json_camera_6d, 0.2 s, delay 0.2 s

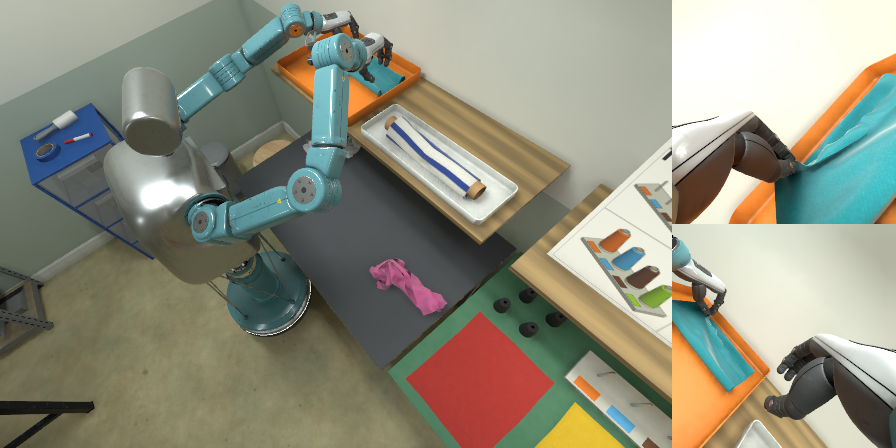R 107 -405 827, 35 19 92, 53 -85 -3, 37, tips 15 21 124, 22 73 125, 4 72 125. L 63 -618 1065, 57 24 79, -73 58 36, 0, tips 14 -37 125, 18 -50 125, 4 -48 126. Base. Camera 1073, -13 -49 -86
{"right": {"position": [0.107, -0.405, 0.827], "rotation": [-0.770, -0.496, 0.400, 0.530, -0.848, -0.031], "gripper": 0.037, "thumb": [0.015, 0.021, 0.124], "index": [0.022, 0.073, 0.125], "middle": [0.004, 0.072, 0.125]}, "left": {"position": [0.063, -0.618, 1.065], "rotation": [0.370, 0.780, -0.504, -0.732, 0.579, 0.359], "gripper": 0.000, "thumb": [0.014, -0.037, 0.125], "index": [0.018, -0.050, 0.125], "middle": [0.004, -0.048, 0.126]}, "base": [0.000, 0.000, 0.000]}

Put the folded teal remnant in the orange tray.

{"right": {"position": [0.107, -0.404, 0.827], "rotation": [-0.769, -0.498, 0.400, 0.531, -0.847, -0.032], "gripper": 0.037, "thumb": [0.016, 0.021, 0.124], "index": [0.022, 0.074, 0.126], "middle": [0.004, 0.072, 0.125]}, "left": {"position": [0.063, -0.622, 1.067], "rotation": [0.386, 0.774, -0.503, -0.726, 0.591, 0.352], "gripper": 0.000, "thumb": [0.017, -0.060, 0.116], "index": [0.020, -0.035, 0.119], "middle": [0.005, -0.039, 0.122]}, "base": [0.000, 0.000, 0.000]}
